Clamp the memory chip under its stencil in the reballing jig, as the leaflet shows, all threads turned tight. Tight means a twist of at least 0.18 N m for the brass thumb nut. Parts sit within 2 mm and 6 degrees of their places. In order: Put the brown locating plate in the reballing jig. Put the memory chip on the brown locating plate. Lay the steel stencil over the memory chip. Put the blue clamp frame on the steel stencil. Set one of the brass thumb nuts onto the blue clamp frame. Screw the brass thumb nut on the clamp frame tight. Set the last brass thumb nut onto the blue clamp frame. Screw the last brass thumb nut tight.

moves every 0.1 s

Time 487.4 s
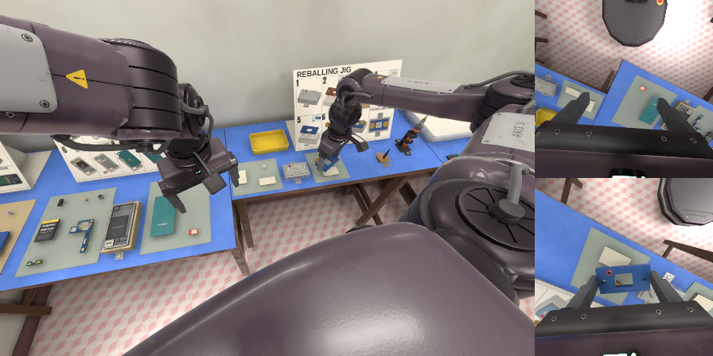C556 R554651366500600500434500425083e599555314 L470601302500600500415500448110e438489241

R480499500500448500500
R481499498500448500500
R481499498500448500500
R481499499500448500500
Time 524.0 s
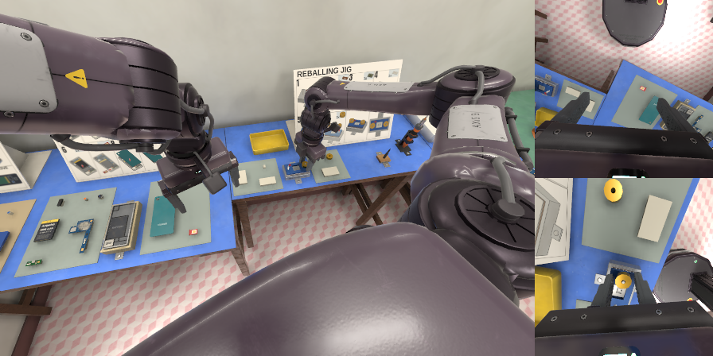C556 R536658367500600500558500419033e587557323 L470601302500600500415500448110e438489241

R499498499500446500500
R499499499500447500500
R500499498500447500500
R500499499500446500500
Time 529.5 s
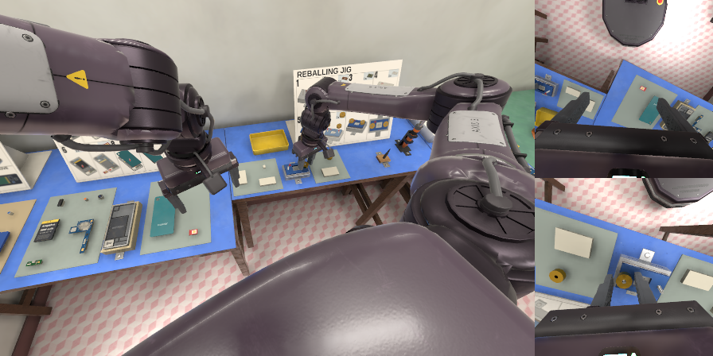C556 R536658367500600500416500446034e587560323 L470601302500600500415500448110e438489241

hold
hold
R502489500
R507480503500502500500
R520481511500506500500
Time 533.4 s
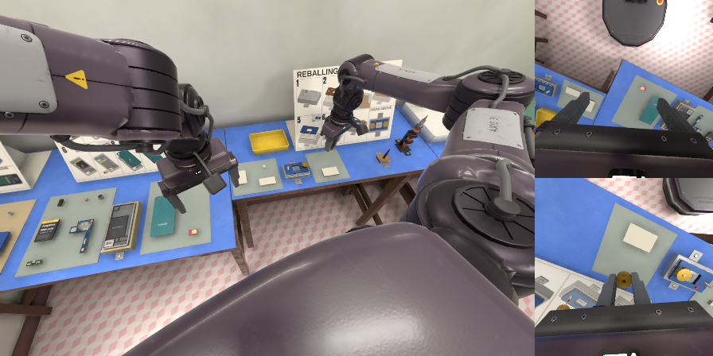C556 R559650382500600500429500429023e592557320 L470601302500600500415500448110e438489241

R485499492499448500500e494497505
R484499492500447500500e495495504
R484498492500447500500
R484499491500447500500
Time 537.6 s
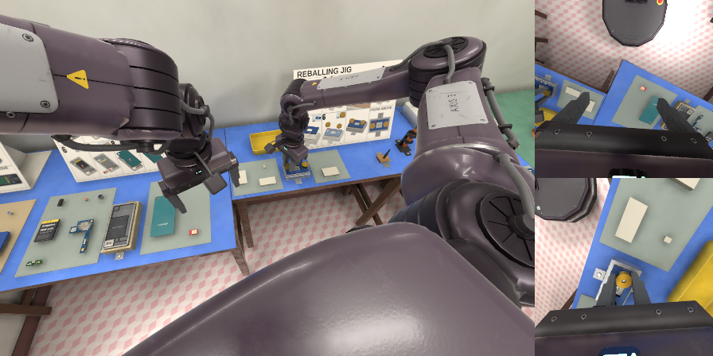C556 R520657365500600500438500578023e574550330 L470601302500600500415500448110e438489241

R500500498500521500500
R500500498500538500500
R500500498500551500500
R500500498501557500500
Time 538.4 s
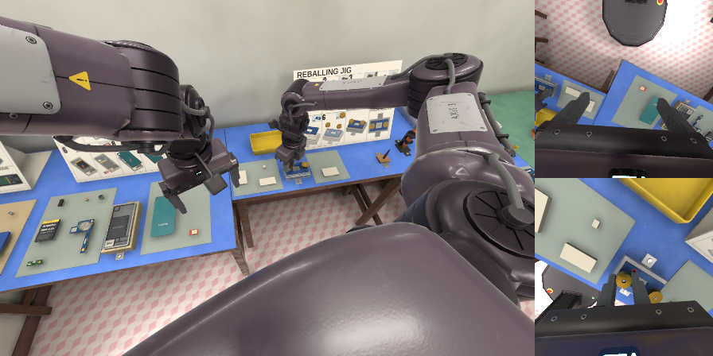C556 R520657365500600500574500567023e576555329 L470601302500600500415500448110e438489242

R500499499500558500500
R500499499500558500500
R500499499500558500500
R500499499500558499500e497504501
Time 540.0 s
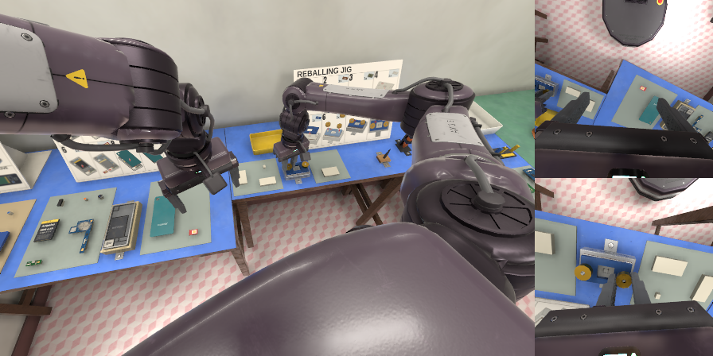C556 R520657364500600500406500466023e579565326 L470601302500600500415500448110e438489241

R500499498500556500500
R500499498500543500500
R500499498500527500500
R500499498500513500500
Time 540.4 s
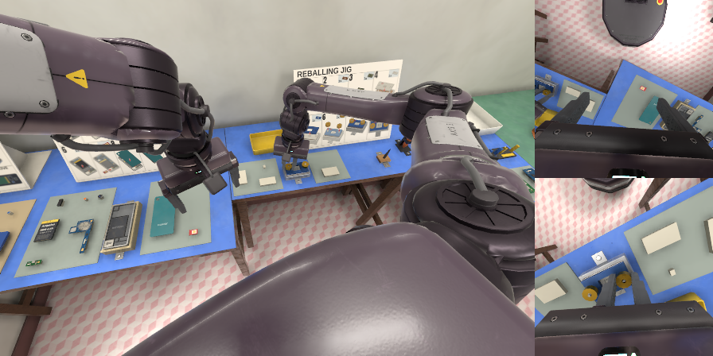C556 R520657364500600500402500521023e579567326 L470601302500600500415500448110e438489241

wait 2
R500499498500499500510
hold
R500499498500496500500
R500499498500489500500
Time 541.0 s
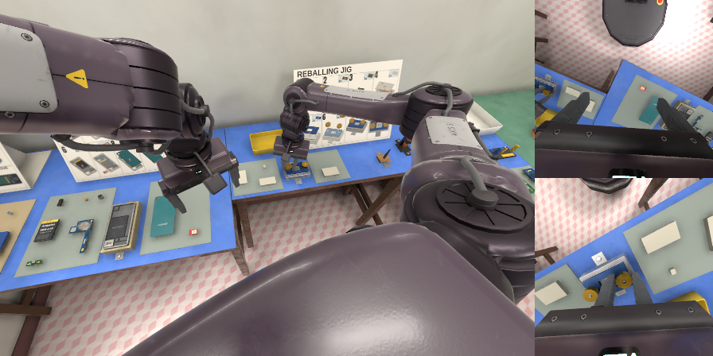C556 R520657364500600500402500521027e579567326 L470601302500600500415500448110e438489241

R499498499500471500500e496495503
R499499499500452500500
R499499499500444500500
R500499499500442500500
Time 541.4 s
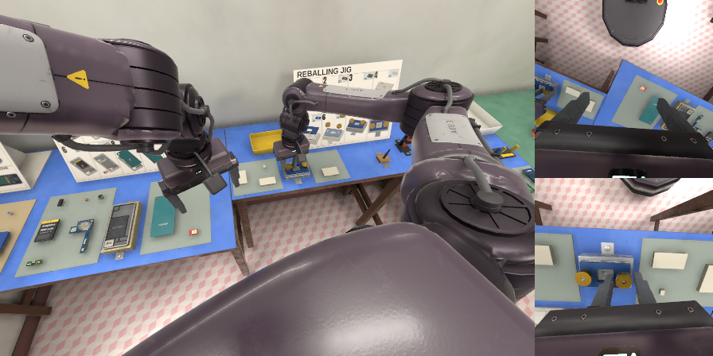C556 R520657364500600500409500459033e579565327 L470601302500600500415500448110e438489241

R500499499500442500500
R500499499500442500500e498493502
R500499498500442500500
R499498499500442500500
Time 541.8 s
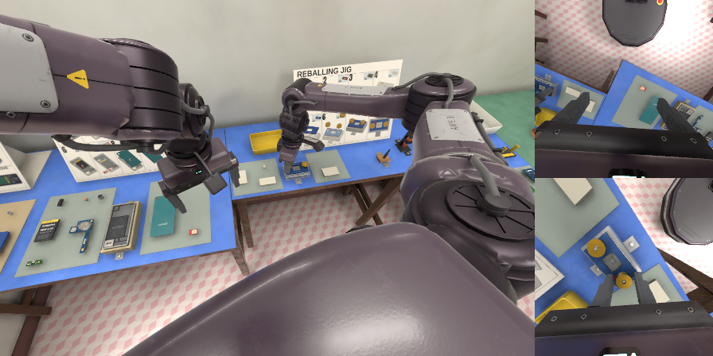C556 R520657364500600500464500407033e578563327 L470601302500600500415500448110e438489241

R499499499500442500500
R500499499500442500500
R500499498500442501500e498492502
R500499498500443501500
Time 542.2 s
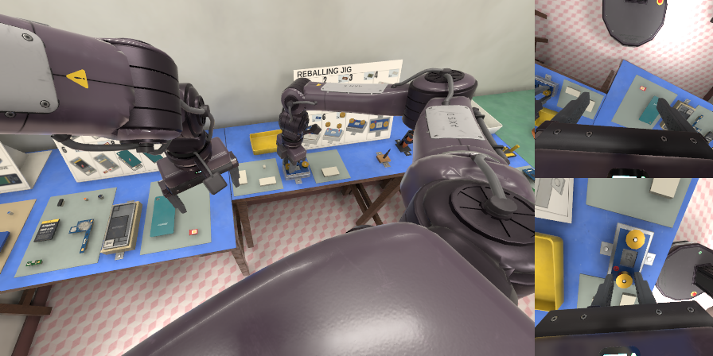C556 R520657364500600499558500419033e578560328 L470601302500600500415500448110e438489241

R500498499501443500500
R500498499501442500500
R500499498500442500500
R499499499500442500500e495493503
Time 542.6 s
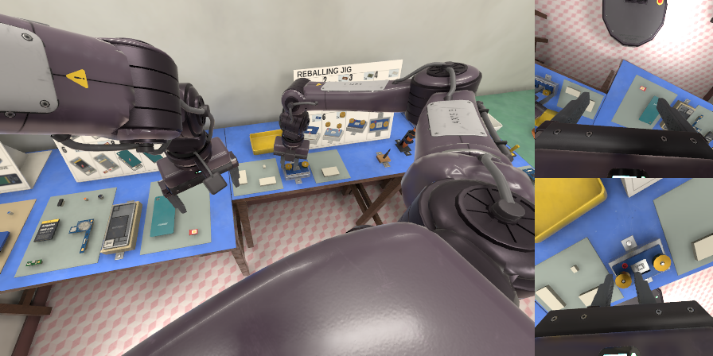C556 R520657365500600500598500481033e578558328 L470601302500600500415500448110e438489241

R499499499500442500500
R500499499500442500500
R500499498500442500500
R500499499500442500500
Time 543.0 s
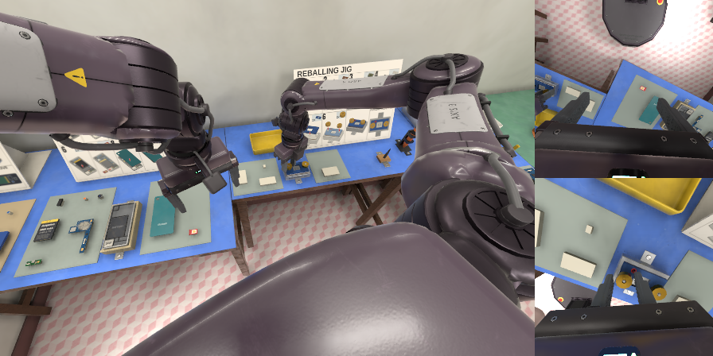C556 R520657364500600500570500572033e577555329 L470600302500600500415500448110e438489241

R500499499500442500500e494492503
R500499499500443500500
R500498499500443500500
R500499498500445500500
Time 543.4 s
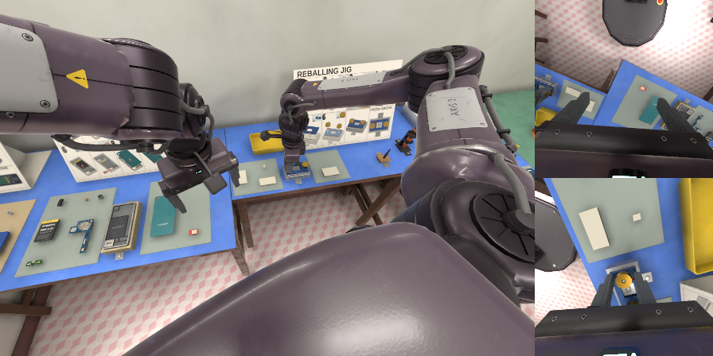C556 R520657365500600500490500599033e575552330 L470601302500600500415500448110e438489241

R500499498500457500500
R500499499500473500500
R500499499500487500500
hold
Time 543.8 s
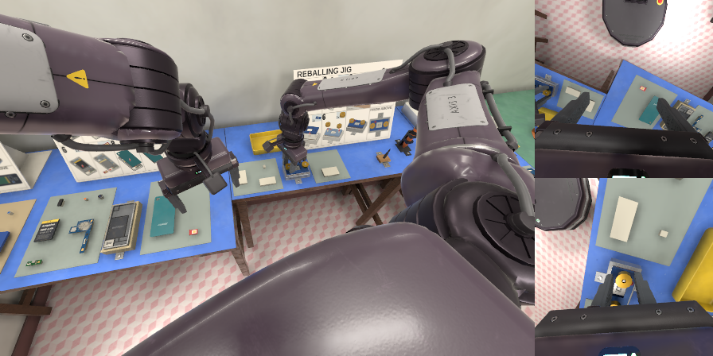C556 R520657365500600500447500585033e575551330 L470601302500600500415500448110e438489241

hold
R500499498500501500481
R500499498500502500500
R500499498500504500500
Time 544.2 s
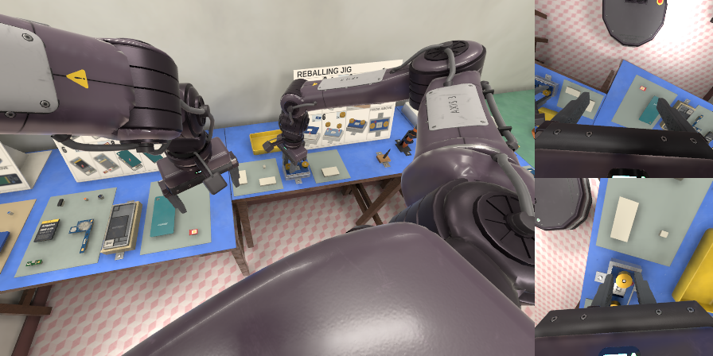C556 R520657364500600500447500585033e575551330 L470601302500600500415500448110e438489241

R499499499500510500500
R499499499500529500500e498502501
R500499498500548500500
R500499498500556500500
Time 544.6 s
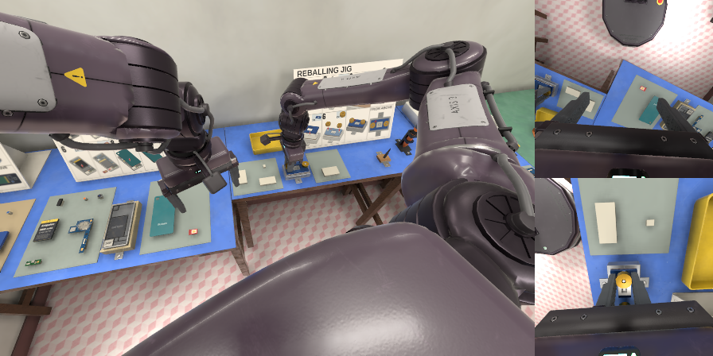C556 R520657364500600500487500599023e575551330 L470600302500600500415500448110e438489241

R500499499500557500500
R500499499500558500500
R500499499500558500500e498505501
R500499499500558500500
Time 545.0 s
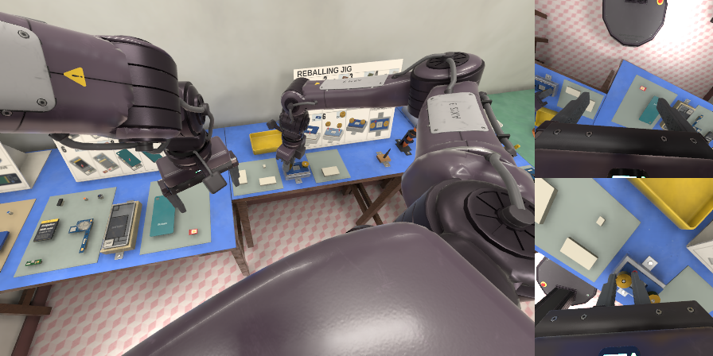C556 R520657365500600500567501574023e577555329 L470601302500600500415500448110e438489241

R500499499500558499500
R500499499500558499500
R500499499501558500500
R500499499501558499500
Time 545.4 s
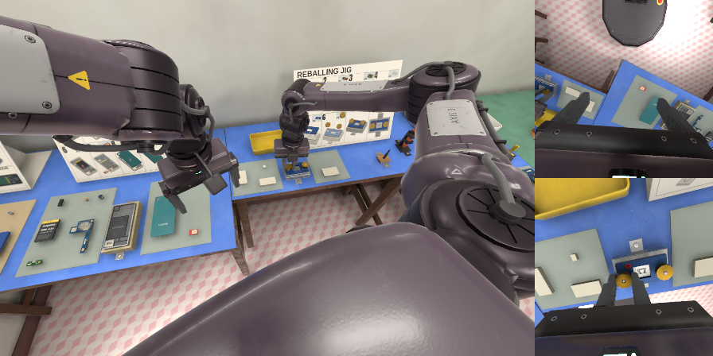C556 R520658364499600500600501495023e578559328 L470601302500600500415500448110e438489241

R500499499500558499500e497504501
R500499499500558500500
R500499499500558500500
R500499499500558499500
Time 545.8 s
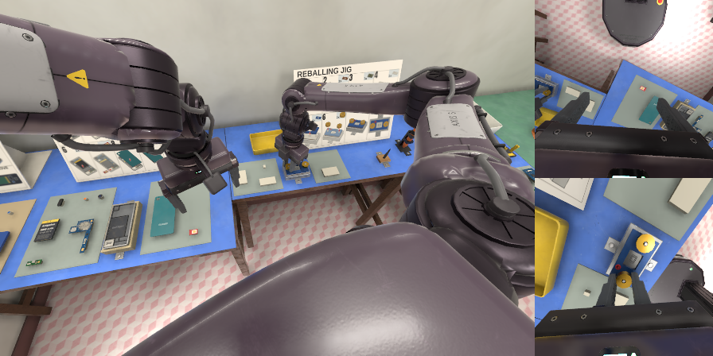C556 R520657365500600500560500420023e578561328 L470601302500600500415500448110e438489241

R500499499500558499500
R500499499500558500500e499503500
R500499499500558500500
R500499498500558500500
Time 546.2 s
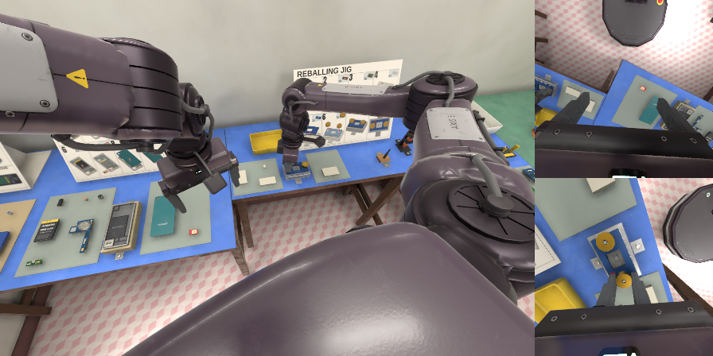C556 R520657365500600500487500401023e578562327 L470601302500600500415500448110e438489241

R500499498500558500500
R500499498500557500500
R500499498500558499500
R500499498500558499500e498503500
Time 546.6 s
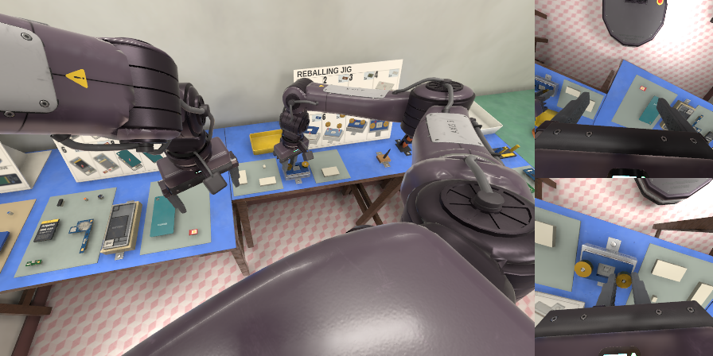C556 R520657364500600500410500456023e579565326 L470601302500600500415500448110e438489241

R500499498500555500500
R500499498500542500500
R500499498500527500500
R500499498500513500500
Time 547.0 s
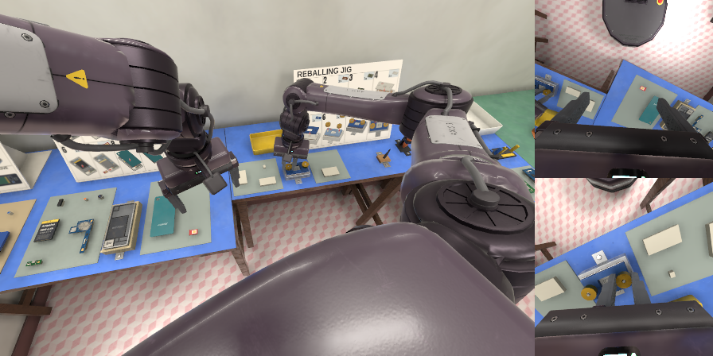C556 R520657364500600500401500515023e579567326 L470601302500600500415500448110e438489241

R500499498500504500500
hold
hold
R500499498500499500510
hold
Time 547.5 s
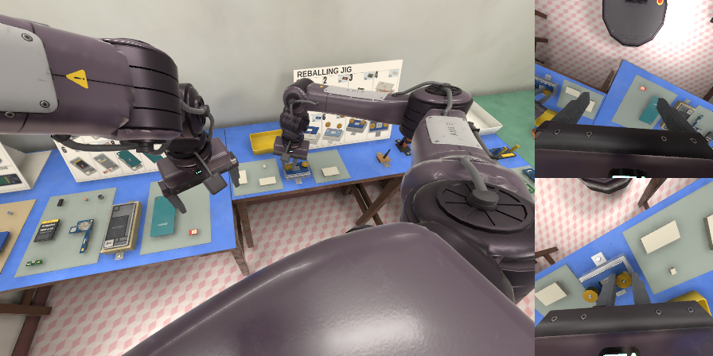C556 R520657364500600500402500522023e579567326 L470601302500600500415500448110e438489241

R500499498500496500500
R500499498500489500500
R500499498500471500500
R499498499500453500500
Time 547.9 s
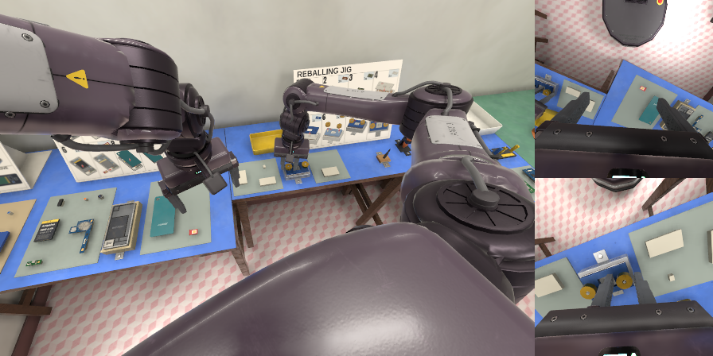C556 R520657364500600500400500499033e579566326 L470601302500600500415500448110e438489241

R499498499500444500500e497492503
R499499499500442500500
R500499500500442500500
R500499499500442500500
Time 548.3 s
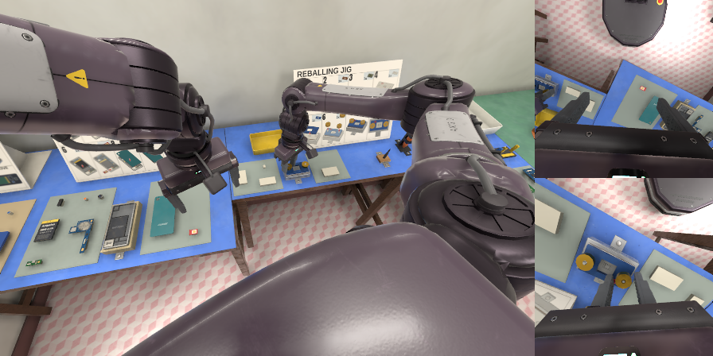C556 R520657365500600500435500424033e579564327 L470601302500600500415500448110e438489241

R500499499500442500500
R500499498500442500500
R500499498500442500500e496493503
R499498499500442501500
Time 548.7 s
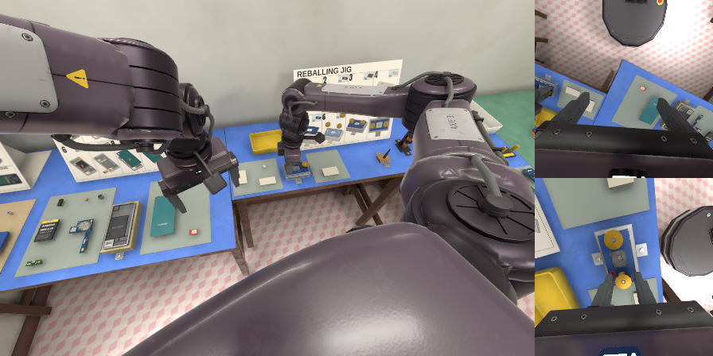C556 R520657364500600500518500402033e578562328 L470601302500600500415500448110e438489241

R499498499500443500500
R500499499501443500500
R500499499500442501500
R500499498500442500500e497493502
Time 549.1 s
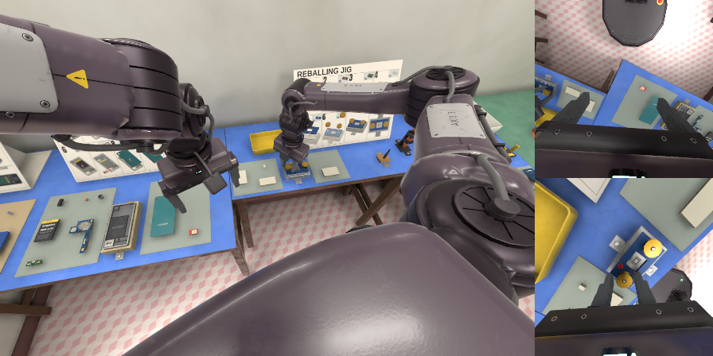C556 R520657365500600500587500450033e578560328 L470601302500600500415500448110e438489241

R500499499500442500500
R499499499500442500500
R500499498500442500500
R500498498500442500500e495492503
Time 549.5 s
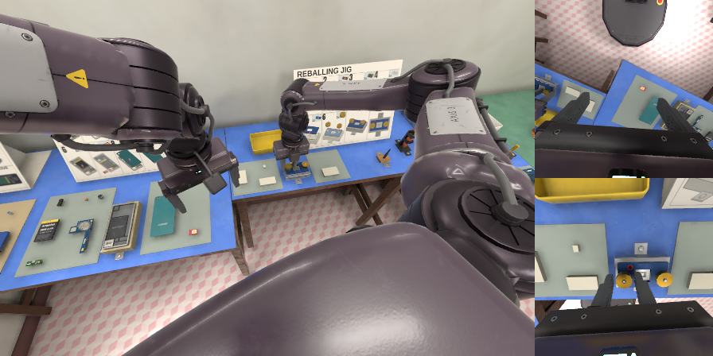C556 R520657364500600500593500536033e577557329 L470601302500600500415500448110e438489241

R500499498500442500500
R499499499500443501500
R500499499500443500500
R500499499500442500500
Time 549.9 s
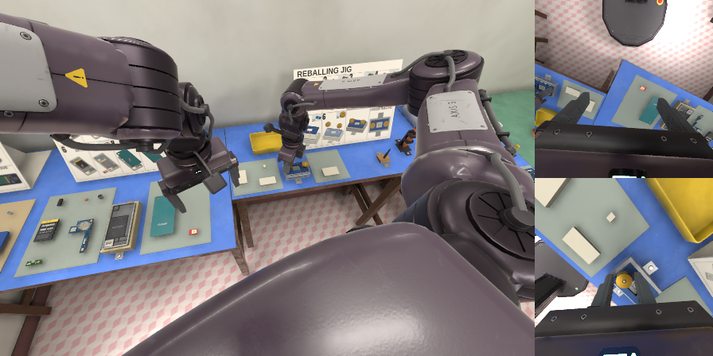C556 R520657364500600500533500594033e576554329 L470601302500600500415500448110e438489241

R500499499500442500500e494491502
R500499499500444500500
R499498499500458500500
R500499498500473500500
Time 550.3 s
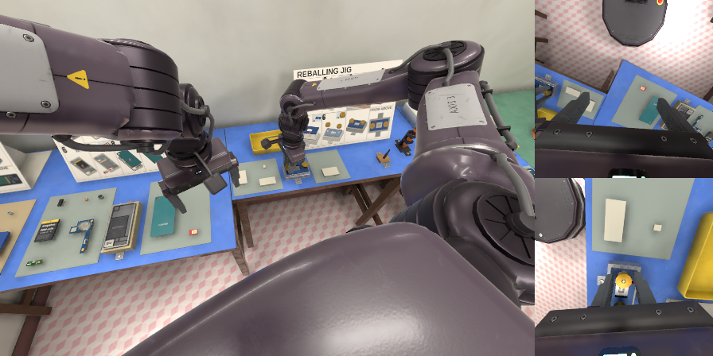C556 R520658365500600500462500592033e574551330 L470601302500600500415500448110e438489241

R500499498500487500500
hold
hold
R500499499500501500481
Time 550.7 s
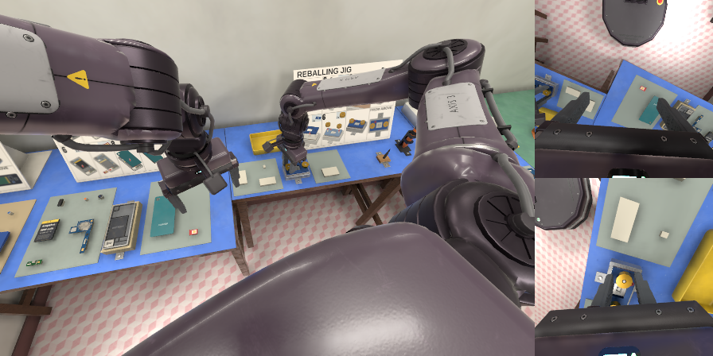C556 R520657364500600500446500584033e574550330 L470601302500600500415500448110e438489241

hold
R500499499500504500500
R500499499500511500500
R500499499500529500500
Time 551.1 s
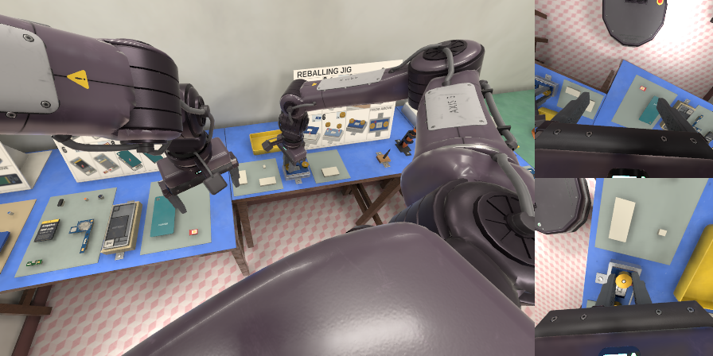C556 R520657364500600500451500587025e574551330 L470601302500600500415500448110e438489241

R500499499501547500500
R500499499501556500500
R500499499500558500500
R500499499500558500500e500506500
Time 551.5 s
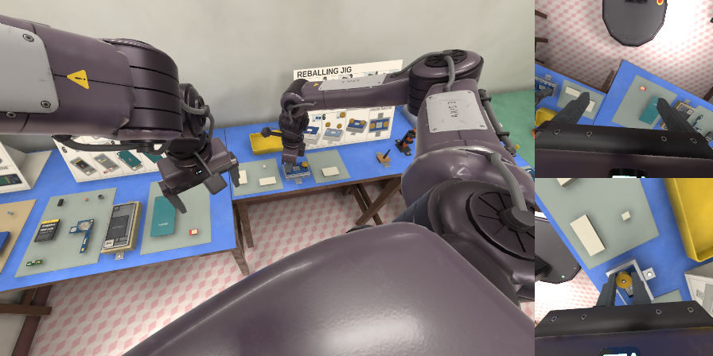C556 R520657364500600500519500598023e576554329 L470601302500600500415500448110e438489241

R500499499500558500500
R500499499500558500500
R500499499500558500500
R500499499500558500500e499504500
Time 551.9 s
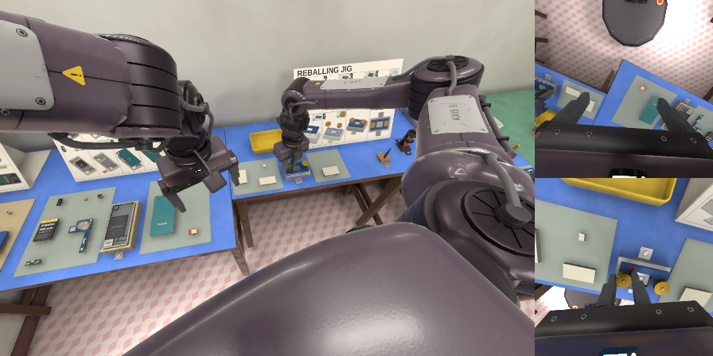C556 R520657365500600500592500538023e577556329 L470600302500600500415500448110e438489241

R500499499500558499500
R500499499500558499500
R500499499501558499500
R500499499501558499500
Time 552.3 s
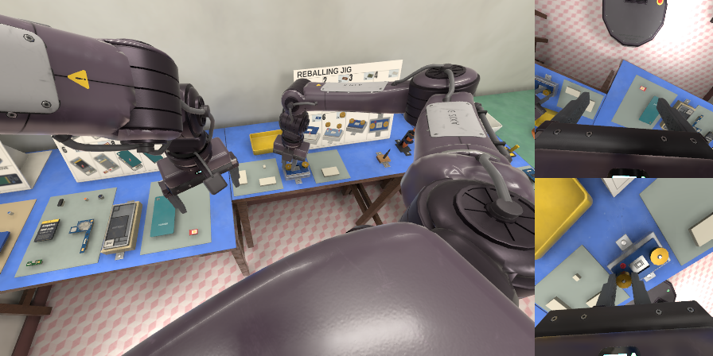C556 R520658365500600500588500453023e578560328 L470601302500600500415500448110e438489241

R500499499500558500500
R500499499500558500500e499503500
R500499499500558500500
R500499499500557500500
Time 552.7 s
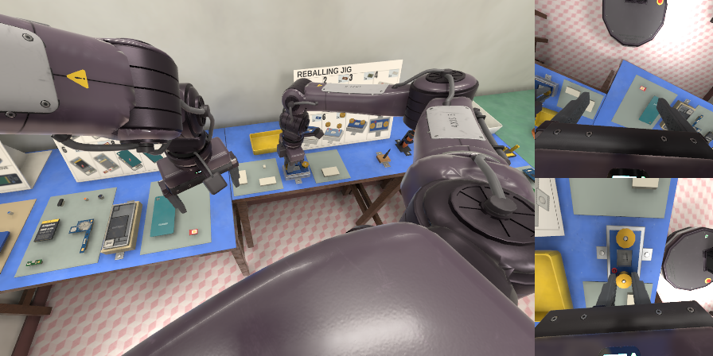C556 R520657365500600500520500402023e578562328 L470601302500600500415500448110e438489241

R500499498500558499500
R500499498500558499500
R500499498500558500500e497504501
R500499498500558500500
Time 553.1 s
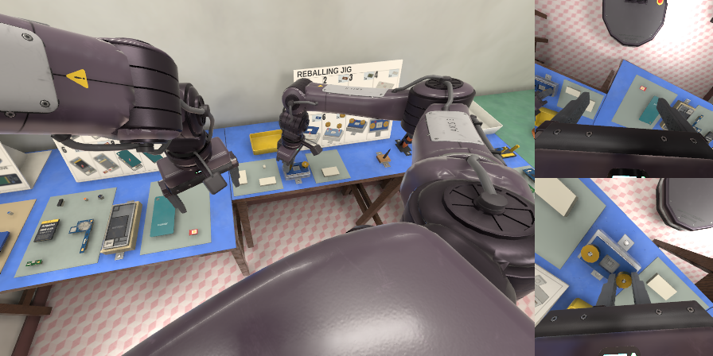C556 R520657364500600500437500422023e579564327 L470601302500600500415500448110e438489241

R500499498500558500500
R500499498500558500500
R500499498500555500500
R500499498500542500500
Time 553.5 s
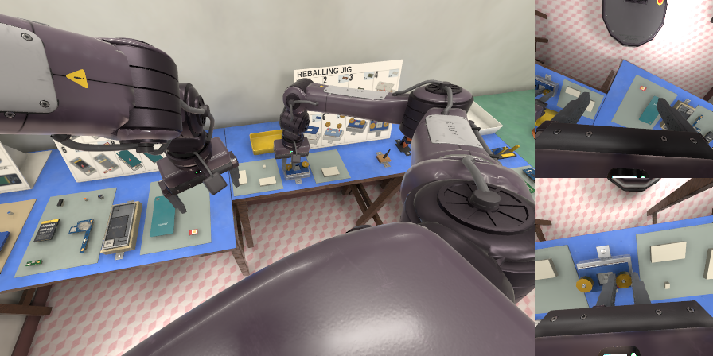C556 R520657364500600500400500497023e579567326 L470601302500600500415500448110e438489241

R500499498500527500500
R500499498500513500500
hold
hold
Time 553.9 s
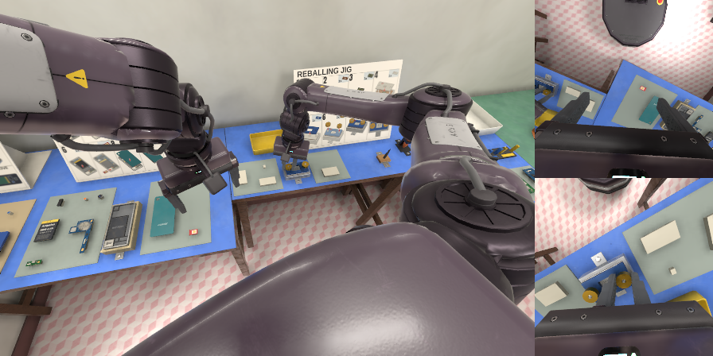C556 R520657364499600500402500522023e579567326 L470601302500600500415500448110e438489241

R500499498500499500510
hold
R500499498500496500500e496497503
R500499498500489500500
